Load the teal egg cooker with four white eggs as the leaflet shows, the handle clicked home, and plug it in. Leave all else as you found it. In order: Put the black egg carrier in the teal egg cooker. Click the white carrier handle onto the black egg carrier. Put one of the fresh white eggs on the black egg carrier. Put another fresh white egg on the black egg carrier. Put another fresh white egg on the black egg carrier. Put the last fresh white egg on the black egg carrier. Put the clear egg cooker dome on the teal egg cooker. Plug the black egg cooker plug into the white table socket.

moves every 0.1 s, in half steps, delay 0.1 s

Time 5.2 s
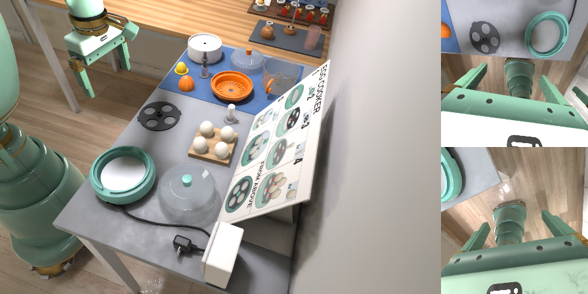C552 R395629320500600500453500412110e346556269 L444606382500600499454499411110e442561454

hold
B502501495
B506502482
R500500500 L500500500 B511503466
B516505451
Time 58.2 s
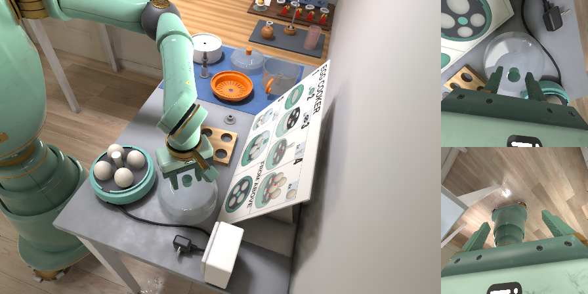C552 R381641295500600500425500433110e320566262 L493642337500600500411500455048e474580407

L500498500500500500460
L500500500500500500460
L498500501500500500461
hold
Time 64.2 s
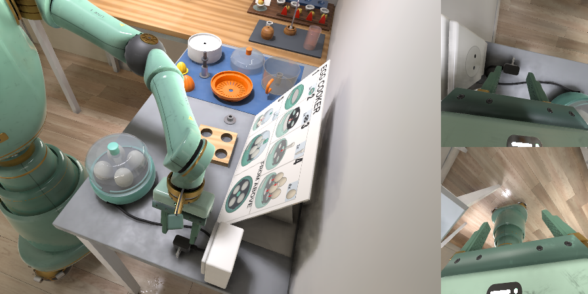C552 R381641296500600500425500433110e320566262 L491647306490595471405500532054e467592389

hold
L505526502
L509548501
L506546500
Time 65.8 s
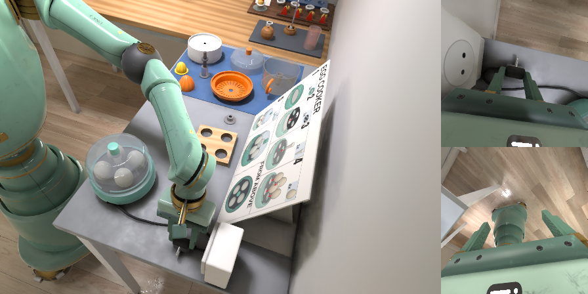C552 R381641295500600500425500433110e320566262 L492656306490595471405500532039e465596387

L496448501492488513500
L496468501487482524500
L496482499485478529500
L496484499485478529500
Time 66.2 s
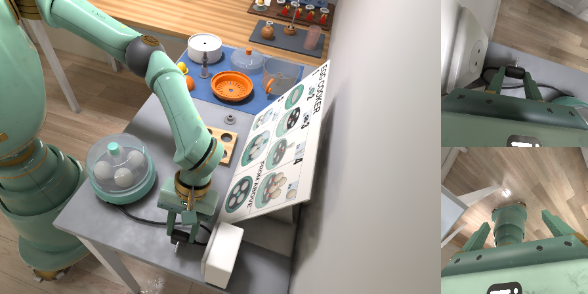C552 R381641296500600500425500433110e320566262 L491647306482591463403490522039e467594390

L494484500487478528500
L494484502487478528500
L496484501484478527500
L496484501484478527500
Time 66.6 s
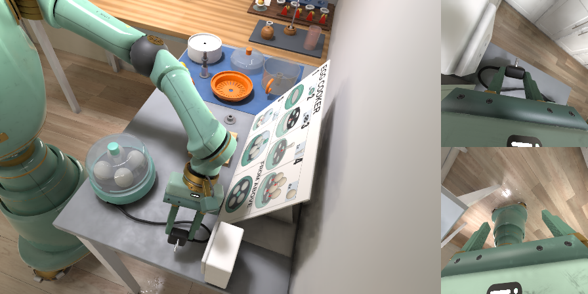C552 R381641295500600500425500433110e320566262 L491644306471582450405471508039e468596394

L498484501485478529500
L496482499485478529500
L498482501487478528500
L496484501487478528500
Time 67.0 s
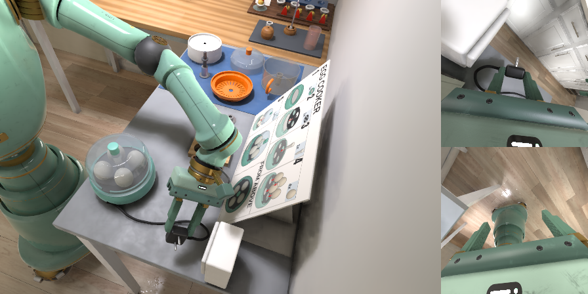C552 R381641295500600500425500433110e320566262 L490641306465569437412452497039e469599400

L496482501485478529500
L498482501485478529500
L500484500485478529500
L498486501485478529500
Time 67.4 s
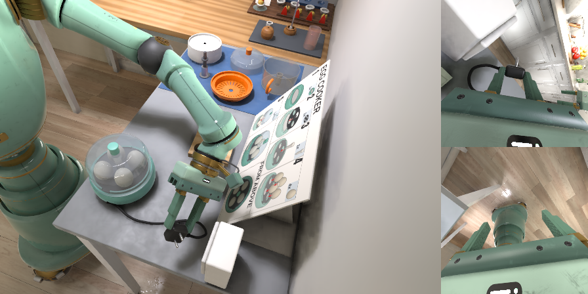C552 R381641295500600500425500433110e320566262 L491637306463554424425434489039e469603406

L500488500487478528500e497516529
L503490501486478526500e495518527
L504496499484478527500e490524520
L503502497485478529500
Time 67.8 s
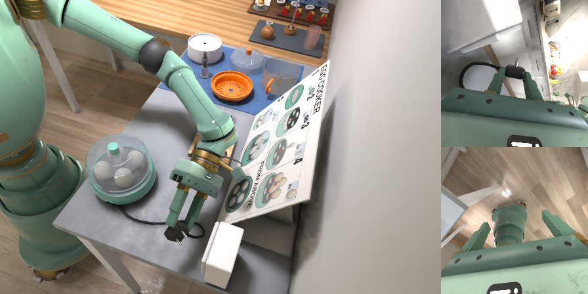C552 R381641295500600500425500433110e320566262 L491635306467539414442420486039e468607412

L505506496485478529500
L505508496485478529500
L505508496485478529500e476540511
L505506496487478528500e473544508
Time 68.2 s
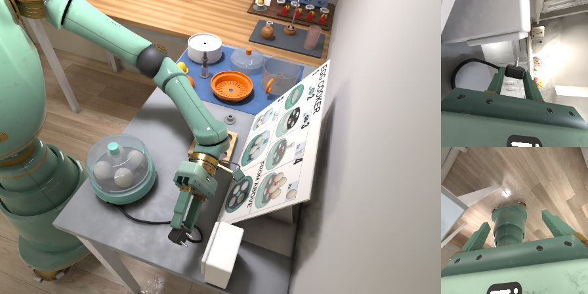C552 R381641295500600500425500433110e320566262 L493636305475523406463408488039e465614415

L505506496486478526500
L508508497484478527500e466544501
L508508497485478529500e461546499
L508508497487478528500e460544495
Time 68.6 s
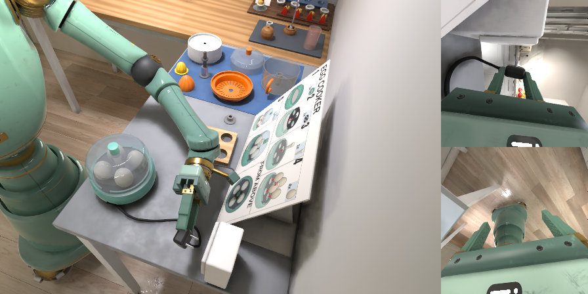C552 R381641295500600500425500433110e320566262 L495638304488509401484402493039e459623416

L506506498489482523500
L504506499491486516500
L502502499494492508500
L498500501
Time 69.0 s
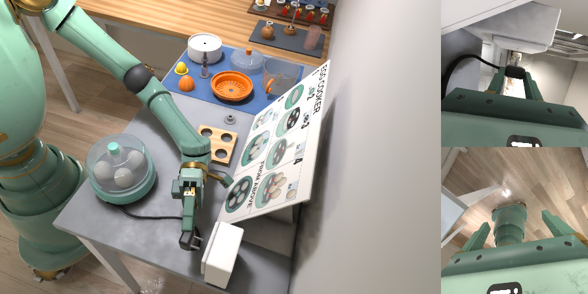C552 R381641295500600500425500433110e320566262 L496640304499500400499400500039e452630415

hold
L498500501501500502500
hold
hold
L509500501498502501500
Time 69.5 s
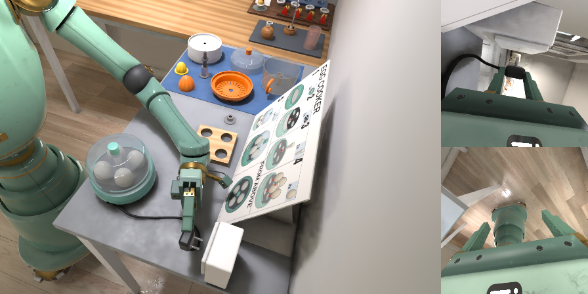C552 R381641295500600500425500433110e320566262 L496640304500500400500400500039e452630415

L517502500498504501500
L516500498
L514500497
L513498495e498500482
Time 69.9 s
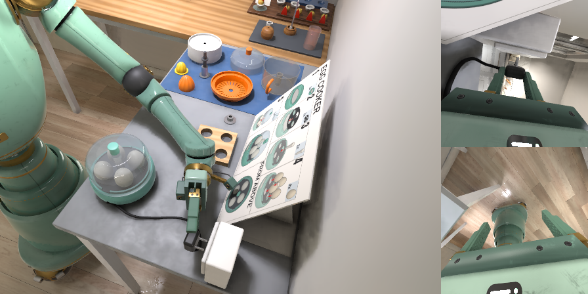C552 R381641295500600500425500433110e320566262 L499640304498499400500400501039e452629412

L511498496500498500500e495502480
L510498499
hold
hold
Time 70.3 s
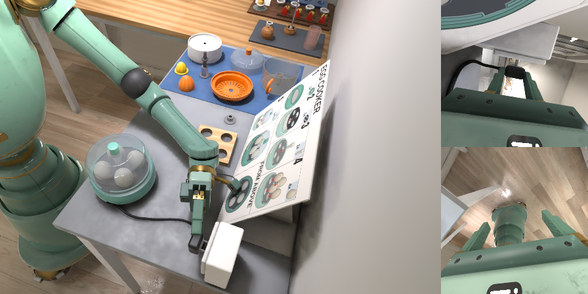C552 R381641295500600500425500433110e320566262 L501641302498500400500400500039e452629409

hold
L515498499
L528498494500494500500
L535498492500492500500
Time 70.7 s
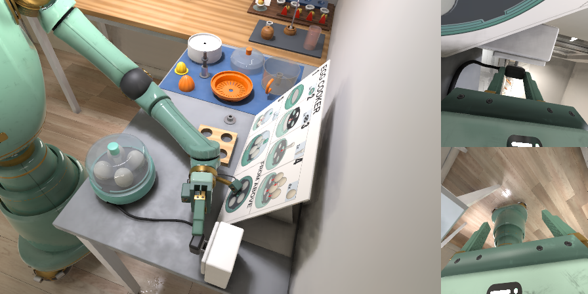C552 R381641296500600500425500433110e320566262 L502641302497499400500400501039e452628408

L533498492500492500500
L531498493
L531498493
hold
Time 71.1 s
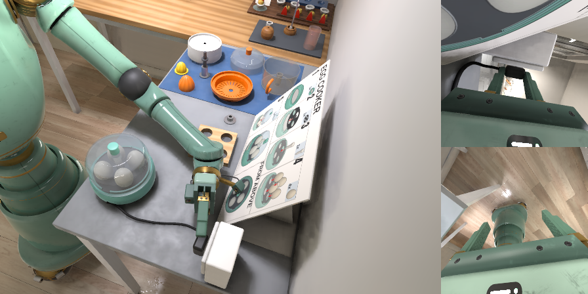C552 R380641296501600500425500433110e320566262 L503641302497499400501400501039e453626404

hold
L511498500499494498500
L494498506499500498500
L492498507
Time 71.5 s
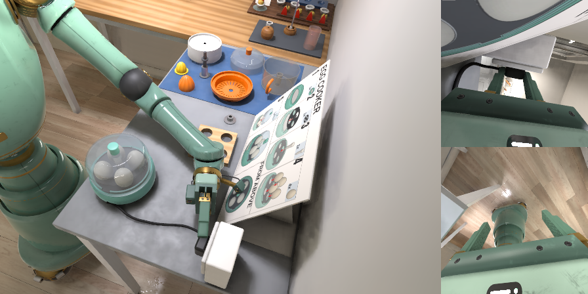C552 R381641295500600500425500433110e320566262 L504641301498499400501400501039e453627404

L492498507
hold
hold
L492498507500502500519
hold
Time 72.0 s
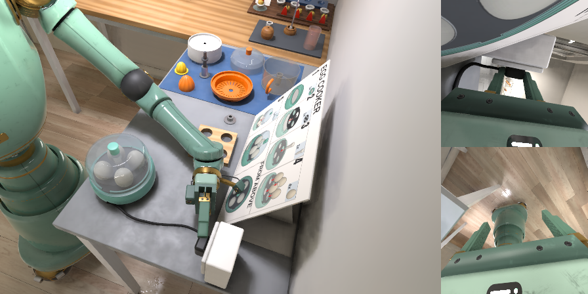C552 R382641295500600500425500433110e320566262 L504641301499499400500400501039e453627406

hold
hold
L501500502
L500498519
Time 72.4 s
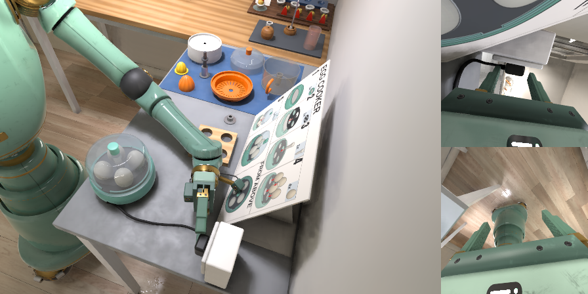C552 R381641296500600500425500433110e320566262 L503640302498499400500400501058e453628407

L500496540500500500506
L497482558
L494462561500500500515
L488440549
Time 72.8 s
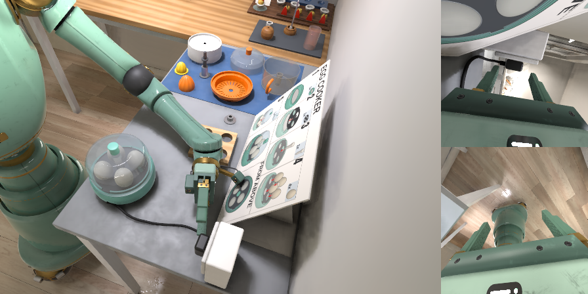C552 R381641296500600500425500433110e320566262 L503639310498499400500400501064e453629415

L485428531498502501505
L487438517
L491456512
L494476506
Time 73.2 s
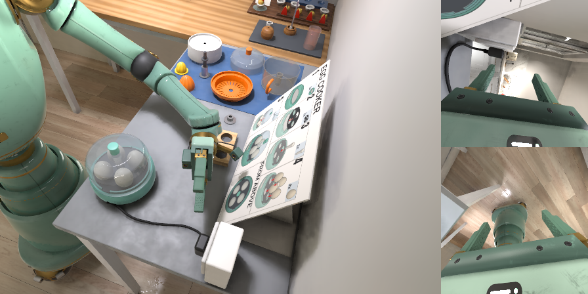C552 R381641296500600500425500433110e320566262 L501626317498499400501400501080e455626427

L497490503
hold
hold
hold
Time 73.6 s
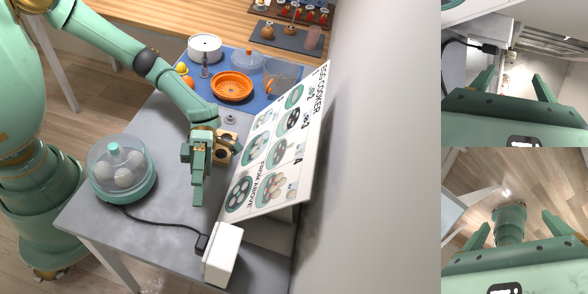C552 R381641296500600500425500433110e320566262 L501623318498499400501400501080e456625429

hold
hold
hold
hold
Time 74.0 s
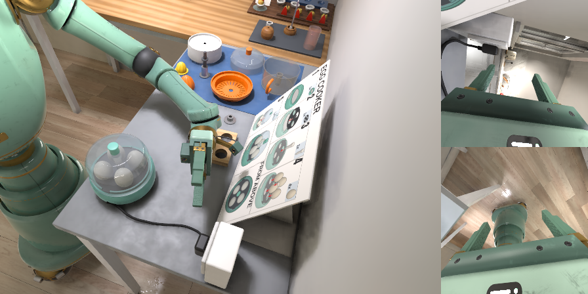C552 R381641296500600500425500433110e320566262 L501623318498499400501400501080e456625429

hold
hold
hold
hold
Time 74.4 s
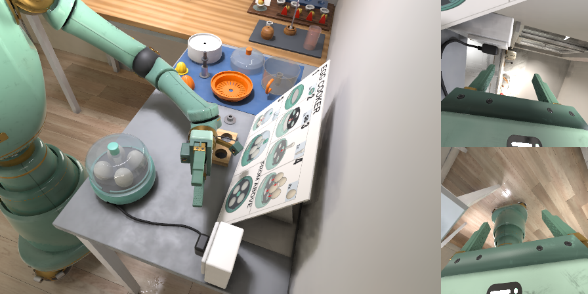C552 R381641295500600500425500433110e320566262 L501623318498499400501400501080e456625429

done
